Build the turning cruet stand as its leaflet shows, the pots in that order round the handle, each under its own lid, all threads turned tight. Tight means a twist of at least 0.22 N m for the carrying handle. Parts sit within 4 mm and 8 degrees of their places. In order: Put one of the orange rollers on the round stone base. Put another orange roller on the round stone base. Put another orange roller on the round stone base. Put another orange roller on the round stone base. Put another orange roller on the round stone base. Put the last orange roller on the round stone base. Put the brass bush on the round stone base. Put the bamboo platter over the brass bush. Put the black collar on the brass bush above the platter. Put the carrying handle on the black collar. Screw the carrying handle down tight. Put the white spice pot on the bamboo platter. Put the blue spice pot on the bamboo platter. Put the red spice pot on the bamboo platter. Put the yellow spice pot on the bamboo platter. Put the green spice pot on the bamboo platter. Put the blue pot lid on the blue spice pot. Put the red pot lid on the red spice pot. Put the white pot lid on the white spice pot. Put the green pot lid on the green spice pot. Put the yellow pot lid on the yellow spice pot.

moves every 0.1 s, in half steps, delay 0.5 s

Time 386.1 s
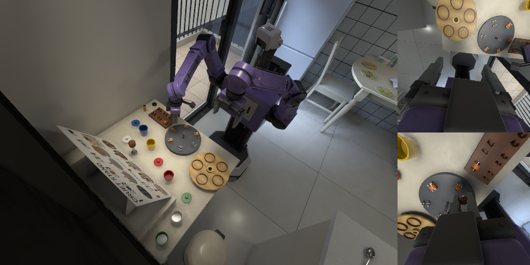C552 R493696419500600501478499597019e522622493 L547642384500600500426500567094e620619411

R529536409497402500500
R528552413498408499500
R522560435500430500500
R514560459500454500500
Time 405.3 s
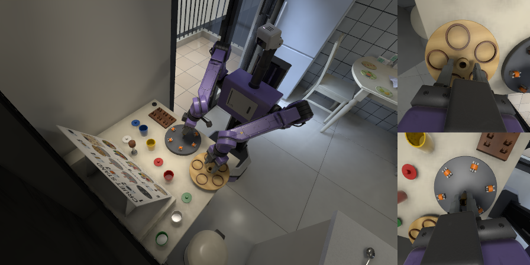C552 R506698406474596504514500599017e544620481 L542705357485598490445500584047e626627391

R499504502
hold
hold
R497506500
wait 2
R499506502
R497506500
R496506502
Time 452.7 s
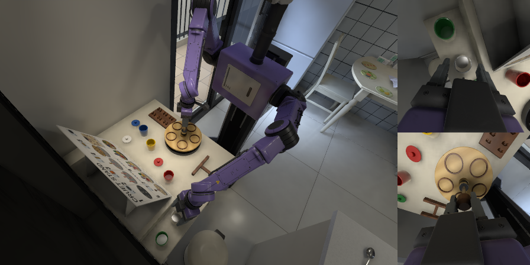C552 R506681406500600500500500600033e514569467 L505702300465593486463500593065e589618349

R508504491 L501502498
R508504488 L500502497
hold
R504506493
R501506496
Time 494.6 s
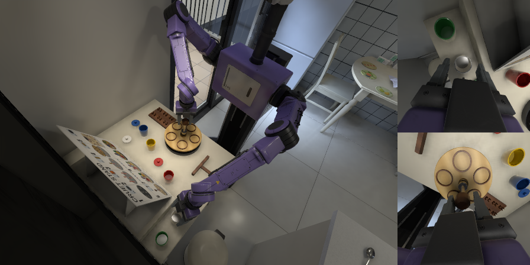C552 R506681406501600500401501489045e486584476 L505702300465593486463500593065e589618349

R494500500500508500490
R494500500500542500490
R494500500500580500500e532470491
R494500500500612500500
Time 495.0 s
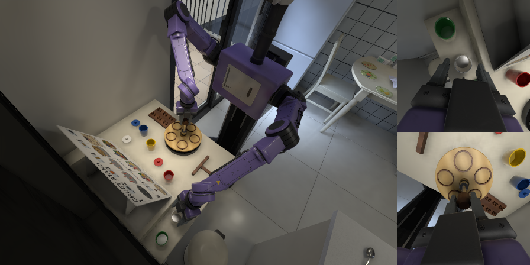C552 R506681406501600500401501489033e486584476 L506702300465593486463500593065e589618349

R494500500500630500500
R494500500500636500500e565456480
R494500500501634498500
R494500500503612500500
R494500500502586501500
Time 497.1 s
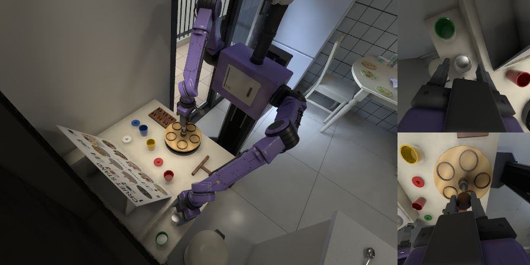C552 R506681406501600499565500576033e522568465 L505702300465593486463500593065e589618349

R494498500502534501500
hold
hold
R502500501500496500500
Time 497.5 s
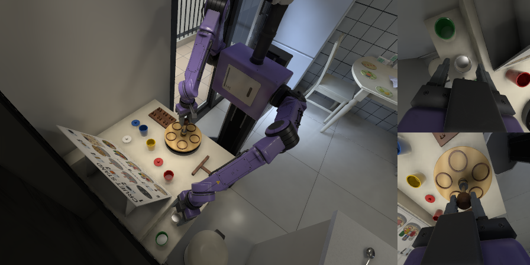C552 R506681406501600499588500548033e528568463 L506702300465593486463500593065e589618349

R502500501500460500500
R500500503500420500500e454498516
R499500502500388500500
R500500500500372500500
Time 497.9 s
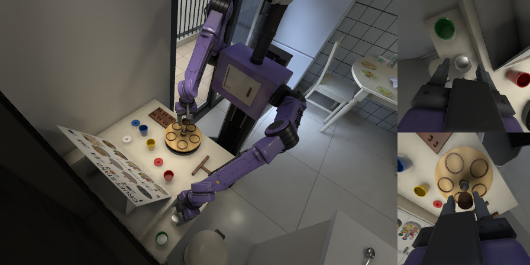C552 R505681406500600499595500532045e530568462 L505703300465593486463500593065e589618349

R500500500500366500500
R500500500500364500500e424512527
R500500500500364500500
R500500500498364499500
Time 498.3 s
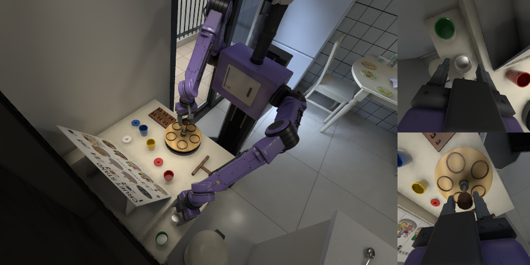C552 R506681406500600500585500553045e525568464 L505702300465593486463500593065e589618349

R498500499497364500500e423524528
R498500499497364500500
R500500500499362502500
R500500500499362502500e425538525
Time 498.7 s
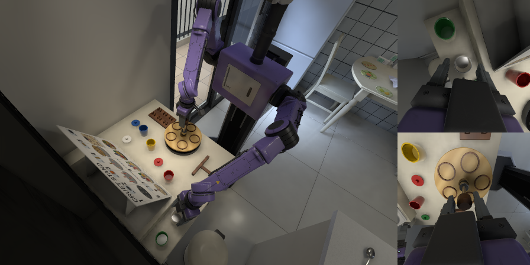C552 R506681406501600500530500596045e514569467 L505703300465593486463500593065e589618349

R500500500500364500500
R500500500500364500500
R497500500500364500500e434548522
R498498499499370502500
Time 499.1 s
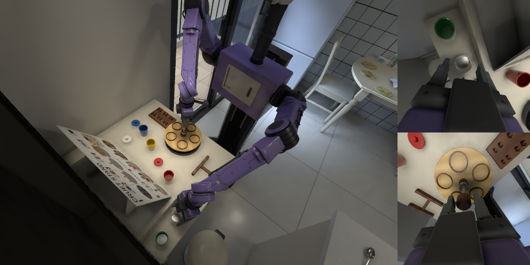C552 R506681406501600500458501591045e502573471 L505702300465593486463500593065e589618349

R500498500499404502500
hold
R500500500500476500500
R500500500
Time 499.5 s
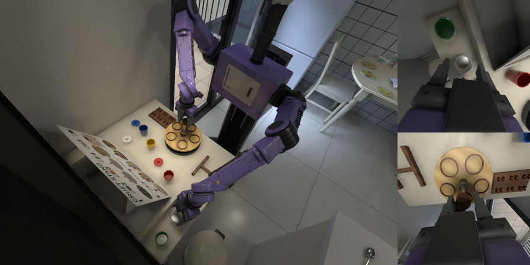C552 R506681406501600500408501539045e491579475 L505702300465593486463500593065e589618349

hold
hold
R500500500500500500460
R500500500500500500460
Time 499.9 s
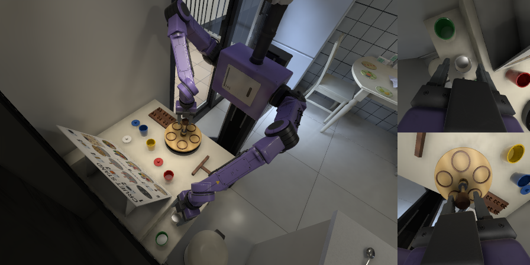C552 R506681406500600500400500491045e486584476 L505702300465593486463500593065e589618349

R494500500500500500467
R494500500
R494500500500508500500
R494500500500542500500e511488496
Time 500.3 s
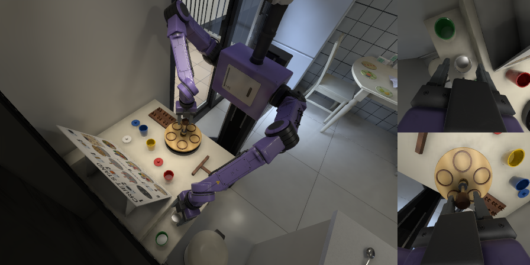C552 R506681406501600500401501489040e486584476 L505702300465593486463500593065e589618349

R494500500500582500500
R494500500500614500500
R494500500500624500500e557458483
R494500500500608500500
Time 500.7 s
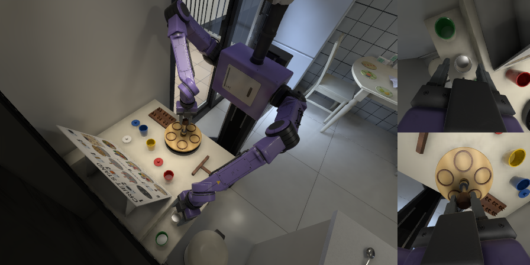C552 R506681406501600500401501488033e486584476 L506702300465593486463500593065e589618349

R494500500500584500500
R494500500501564498500
R494500500501554498500
R494500500501550498500
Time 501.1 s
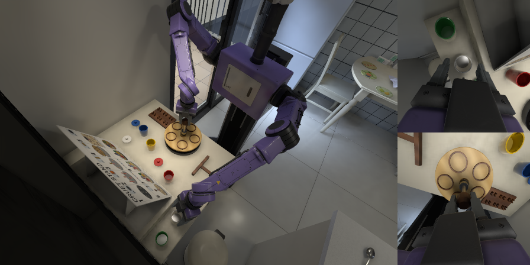C552 R506681406501600499404501528033e492579474 L506702300465593486463500593065e589618349

R494500500500554500500
R494500500502574501500e537482487
R494500500502600501500
R494500500502622501500
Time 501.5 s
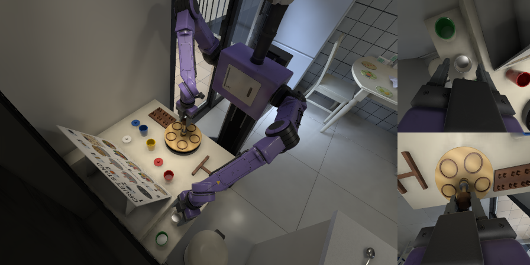C552 R506681406501600499426501567033e498575473 L506702300465593486463500593065e589618349

R494500500502628501500
R494500500502610501500
R494500500502586501500e546488484
R494500500502564501500
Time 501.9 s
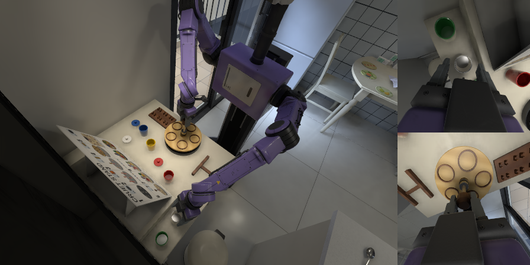C552 R506681406501600499451501587033e503573471 L506702300465593486463500593065e589618349

R494500500502554501500
R494500500502550501500
R494500500502552501500
R494500500502574501500
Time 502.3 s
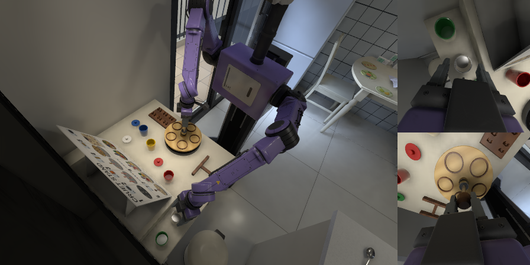C552 R506681406501600499510501599033e513569468 L506702300465593486463500593065e589618349

R494500500503600500500
R494500500503622500500e563496475
R494498500503628500512
R494498500503598500500
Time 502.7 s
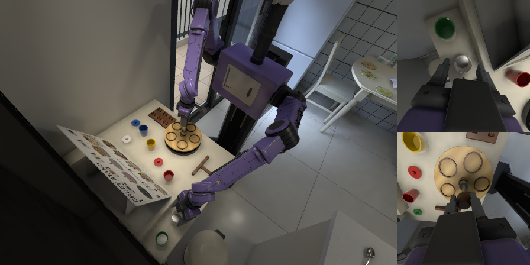C552 R506681406501600499539500592033e517569467 L505702300465593486463500593065e589618349

hold
R499500502502526501500
hold
hold
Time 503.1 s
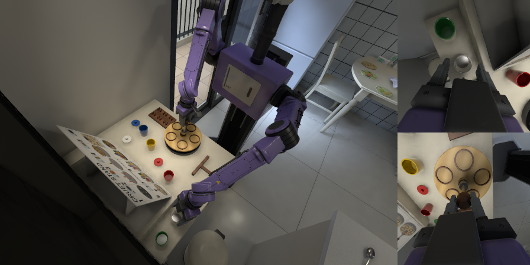C552 R506681406501600499579500562033e525568464 L506702300465593486463500593065e589618349

R500500500500494500500
R500500500500458500500
R500500500500418500500
R500500500500386500500e439500522
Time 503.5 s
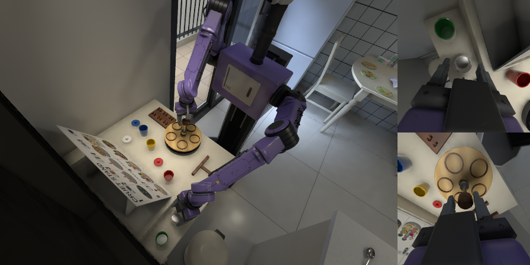C552 R506681406501600500595499532045e529568462 L505703300465593486463500593065e589618349

R500500500500372500500
R500500500499366502500
R500500500499370502500e427510527
R500500500500392500500
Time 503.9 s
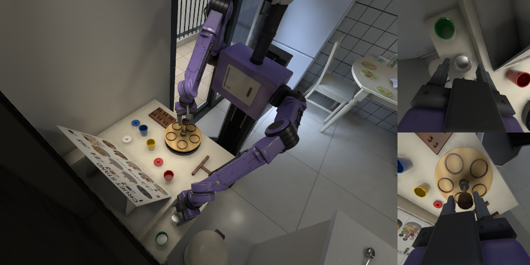C552 R505681406500600500591500540045e527568463 L505702300465593486463500593065e589618349

R500500500500416500500
R500500500500438500500
R500500500500450500500
R500500500500454500500
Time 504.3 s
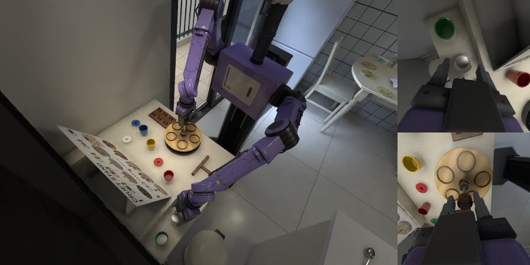C552 R505681406500600500546500589045e517569466 L505702300465593486463500593065e589618349

R500500500498450499500
R500500500498428499500
R500500500500402500500e445522521
R502500501500380500500
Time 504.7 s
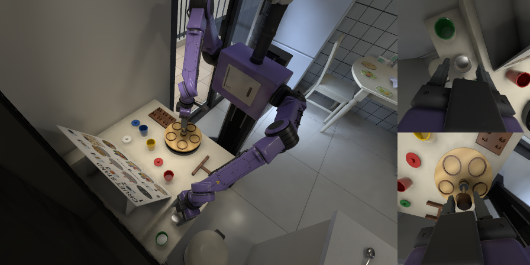C552 R505681406500600500502500600045e510570469 L505702300465593486463500593065e589618349

R500500500499370502500
R500498500499366502500e428540525
R500498500499364502500
R500500500500364500500
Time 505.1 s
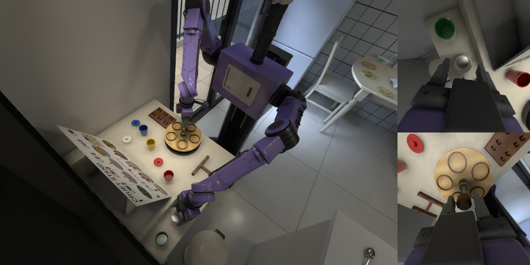C552 R506681406501600500477500597045e506571470 L505702300465593486463500593065e589618349

R498500499500370500500
R498500499500404500500
hold
R500500500500476500500
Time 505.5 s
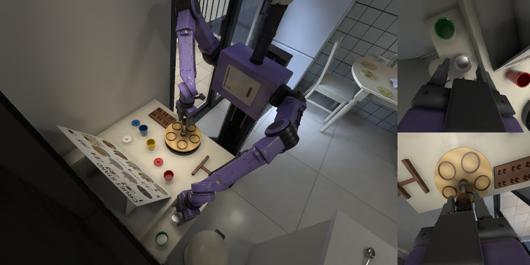C552 R506681406500600500417500556045e493578474 L505702300465593486463500593065e589618349

hold
hold
hold
R499500502500500500460
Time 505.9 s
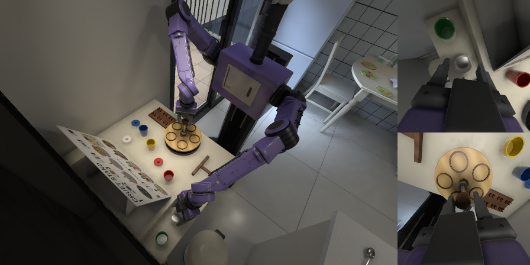C552 R505681406500600500400500495045e486583476 L505703300465593486463500593065e589618349

R500500500500500500460
R499500502500500500463
hold
R494500500500506500500e497502503
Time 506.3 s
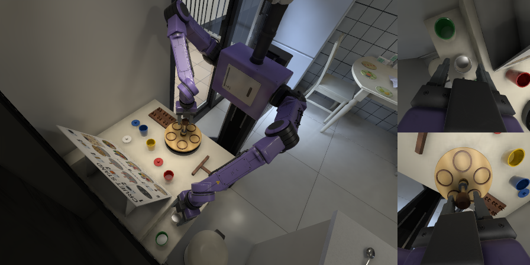C552 R506681406500600500401500489045e486584476 L505702300465593486463500593065e589618349

R494500500500528500500e506494500
R494500500500556500500
R494500500500578500500
R494500500500590500500e538470490
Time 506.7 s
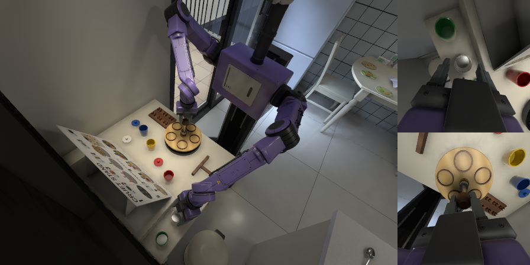C552 R506681406501600500401501489033e486584476 L506702300465593486463500593065e589618349

R494500500500592500500
R494500500500594500500
R494500500500592500500
R494500500500594500500
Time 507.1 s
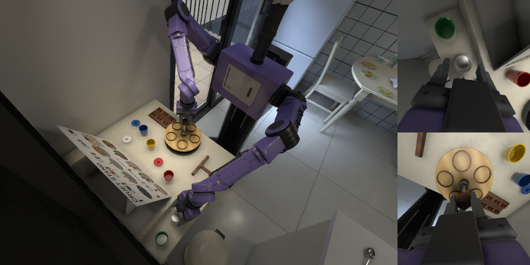C552 R506681406501600500400501505033e488582475 L506702300465593486463500593065e589618349

R494500500500592500500e544474485
R494498500500592500500
R494498500500592500500
R494498500500592500500
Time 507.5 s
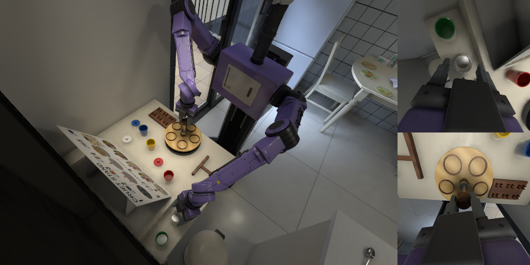C552 R506681406501600500414501550033e495577474 L506702300465593486463500593065e589618349

R494498500502594501500
R494498500502590501500e548484484
R494498500502576501500
R494498500502558501500
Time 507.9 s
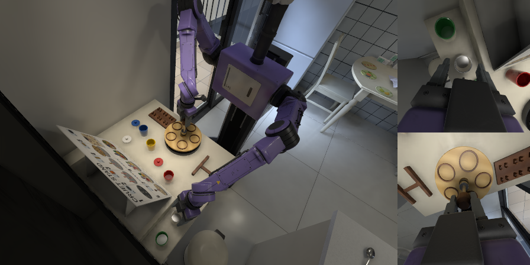C552 R506681406501600499447501585033e502573471 L506702300465593486463500593065e589618349

R494498500502544501500
R494498500502536501500
R494498500502532501500
R494498500502530501500
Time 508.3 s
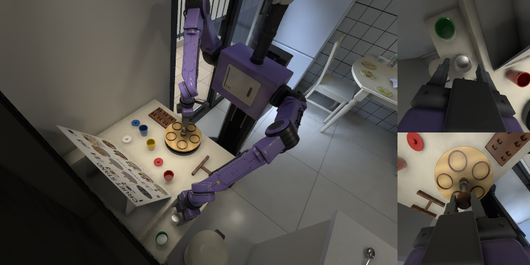C552 R506681406501600499492501600033e509570469 L505702300465593486463500593065e589618349

R494498500502530501500
R494498500502532501500
R494498500502532501500
R494498500502532501500
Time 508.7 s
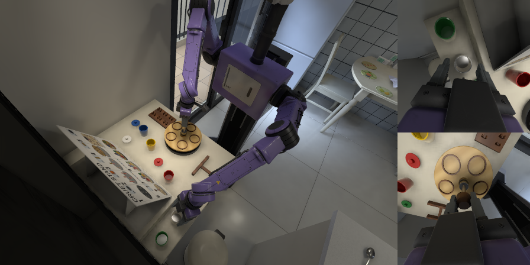C552 R506681406501600499516500599033e513569468 L505702300465593486463500593065e589618349

R494498500502532501500
R494498500502534501500
R494498500502550501500
R494498500502566501500
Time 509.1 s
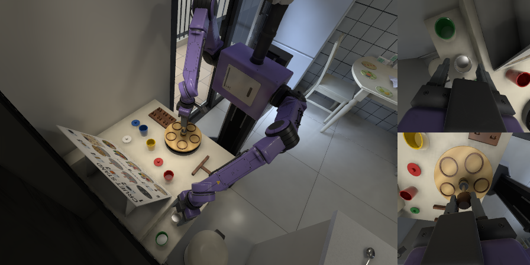C552 R506681406501600499531500595033e515569467 L506702300465593486463500593065e589618349

R494498500503580500500e540496484
R494498500503586500500
R494498500503574500500
R499500502500482500500
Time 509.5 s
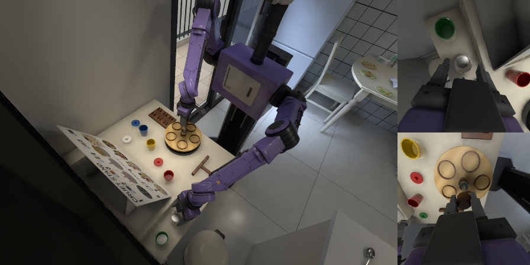C552 R506681406501600499547500588033e519568466 L506702300465593486463500593065e589618349

hold
hold
hold
hold
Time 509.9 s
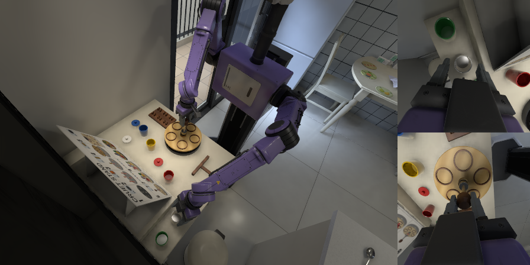C552 R506681406501600499577500563033e524568464 L506702300465593486463500593065e589618349

R497500500500512500500
R497500500500528500500
R497500500500542500500
R497500500500550500500
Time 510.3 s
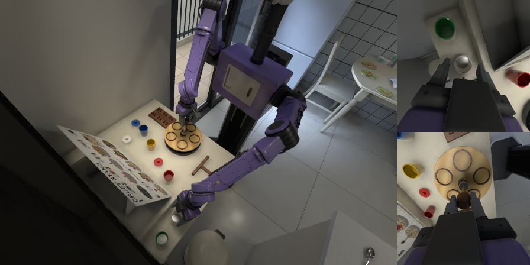C552 R506681406501600500570500572033e523568465 L505703300465593486463500593065e589618349

R499500502500552500500
R499500502500550500500
R499500502500538500500
R499500502500526500500
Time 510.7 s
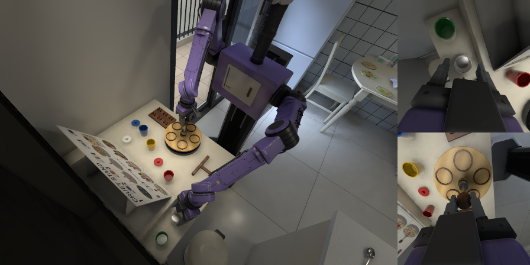C552 R506681406501600499574500568033e524568464 L505702300465593486463500593065e589618349

hold
hold
hold
R498500499
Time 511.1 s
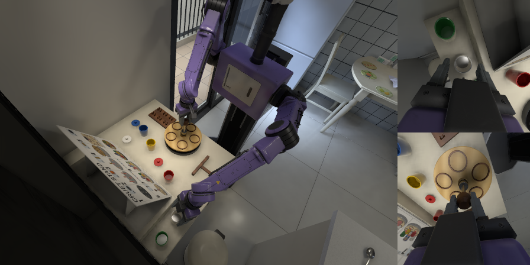C552 R506681406501600499588500548033e528568463 L505703300465593486463500593065e589618349

L500504500
L500522500
L499542502
L499556502
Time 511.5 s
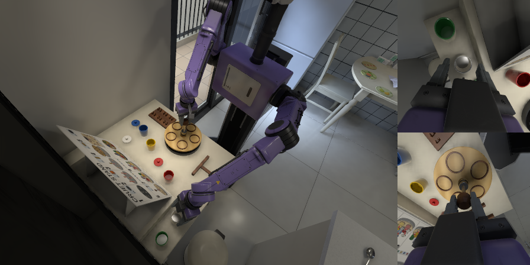C552 R506681406501600499591500542033e529568463 L505702300465593486463500593065e589618349

L497558500
L500546500
L500532500
hold
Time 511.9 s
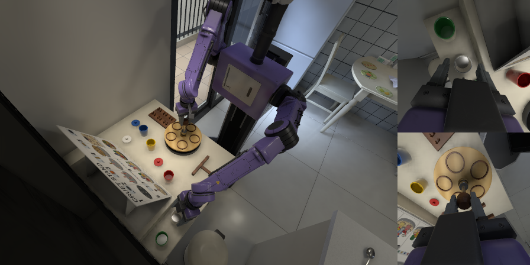C552 R506681406501600499591500542033e529568463 L505705300465593486463500593065e589619349

R498500499500504500511 L500508500500500500460
L498504499500500500460
L498502499500500500460
L500502500500500500490
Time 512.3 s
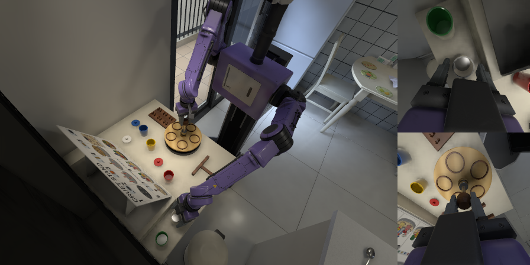C552 R506681406501600499591500542033e529568463 L505712300465593486463500593065e587624349

R502494501 L502498501500500500490
R500468500 L503486505500502500490
R494440500500496500500e501482538 L510468513500504500500
R465432504500480500500 L529448540500514500500
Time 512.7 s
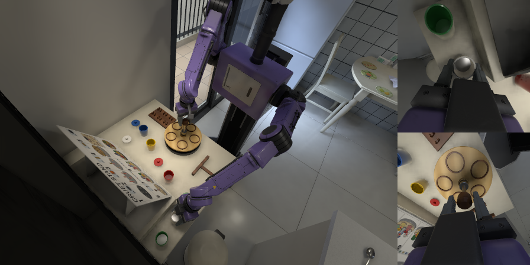C552 R506681406501600499591500540044e529568462 L505713300465593486463500593047e587625349

R427448511500460500521 L552436574500524500500
R386486516500440500500 L565436609500534500500
R358524518502426501500 L568442633501542498500
R344556519502418501500 L559448649501546498500e577408506
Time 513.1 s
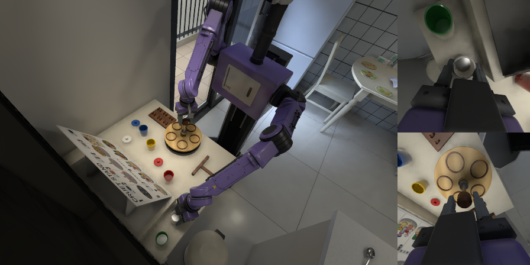C552 R506678406501600499591500540044e529567465 L505712301465593487464500593047e588623349

R341574519500416503500 L549454658501548498500
R343586520500418503500 L538458665501550498500
R348594520500420503500e371588502 L527462668501552498500
R357604519500424503500 L518468672501552498500
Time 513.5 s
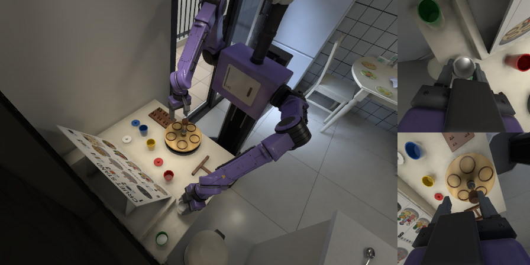C552 R492673407501600499578500563065e518567469 L514703314463592491478501598047e598606348

R369612517499432502500 L510472672501552498500
R402602513497448503500 L507476672501550498500
R437586509497466503500 L504480673501550498500
R469554505 L506484674500552500500
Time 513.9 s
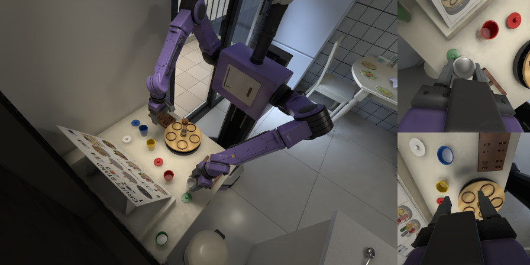C552 R468684409501600500544500590065e498577468 L520696338462593501503501600047e607595351

R489530501 L507490672502552501500
L511502668502550501500
R498504499 L515514658503546500500e451498526
L515528621501536498500e450506521
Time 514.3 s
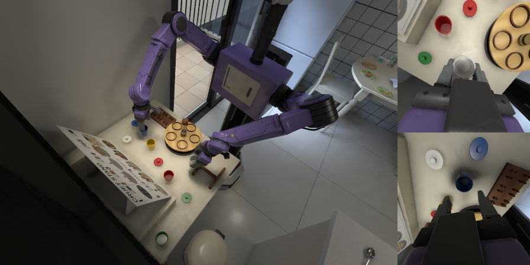C552 R451700411501600500514500599065e483592467 L520692364464593511529500596047e606589356

L510536580500524500500
L507530541
L503518518502506501500
hold
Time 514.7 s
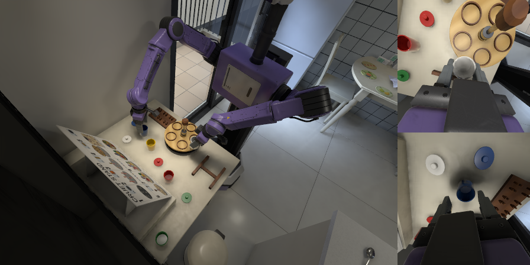C552 R450704411500600499511501599065e482594466 L521692390468593520553500585047e600586361

hold
hold
R500522500 L499502502
R500542500 L497506503
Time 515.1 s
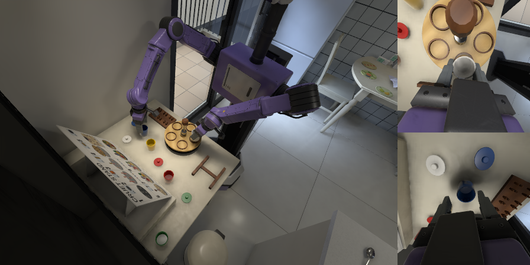C552 R449704411500600499511501599065e482594466 L522696400470593523561500579047e594587363

R500558500 L497508503
R500560500 L499510502
R500548500 L499512502
R500532500 L502514501
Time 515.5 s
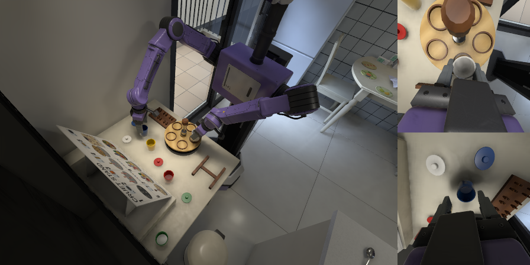C552 R449704411500600499511501599065e482594466 L522697400470593523562500579047e594588362

L502512501
R500506500500500500460 L502510501500500500512
R500502500500500500460 L500506500
R501502498500500500460
